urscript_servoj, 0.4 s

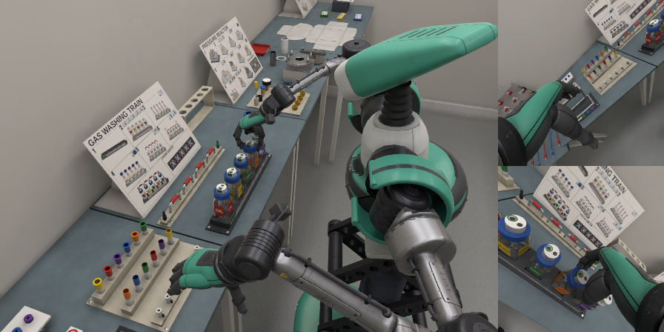R joints 115 82 -114 136 53 -66 66, 439 -260 132, 0 -2 -100, 100 -7 0, 41, tips 15 19 124, 24 75 125, 7 76 126, -10 43 56, -22 42 51. L joints 109 107 -74 116 105 -79 -8, 377 433 299, -1 0 -100, -94 34 1, 96, tips 15 12 123, 21 -106 124, 4 -106 125, -13 -107 122, -28 -104 102. Torso joints 238. Base. Camera 231 828 908, 15 -77 -62, -98 -18 -2
servoj([2.0095, 1.4384, -1.9883, 2.3681, 0.9247, -1.1577, 1.1448]) # right
rq_move(146) # right
set_thumb([0.015, 0.019, 0.124]) # right
set_index([0.024, 0.075, 0.125]) # right
set_middle([0.007, 0.076, 0.126]) # right
set_ring([-0.010, 0.043, 0.056]) # right
set_little([-0.022, 0.042, 0.051]) # right
servoj([1.8948, 1.8647, -1.2972, 2.0237, 1.8308, -1.3729, -0.1449]) # left
rq_move(0) # left
set_thumb([0.015, 0.012, 0.123]) # left
set_index([0.021, -0.106, 0.124]) # left
set_middle([0.004, -0.106, 0.125]) # left
set_ring([-0.013, -0.107, 0.122]) # left
set_little([-0.028, -0.104, 0.102]) # left
set_torso([0.238])
set_base([0.000, 0.000, 0.0000])

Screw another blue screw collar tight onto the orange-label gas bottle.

servoj([1.9568, 1.0660, -1.9373, 2.2489, 1.0183, -1.7403, 2.1080]) # right
rq_move(185) # right
set_thumb([0.019, 0.051, 0.114]) # right
set_index([0.022, 0.058, 0.121]) # right
set_middle([0.006, 0.061, 0.121]) # right
set_little([-0.021, 0.042, 0.051]) # right
servoj([1.8968, 1.8640, -1.2931, 2.0242, 1.8319, -1.3773, -0.1427]) # left
set_torso([0.236])
set_base([0.000, 0.000, 0.0002])
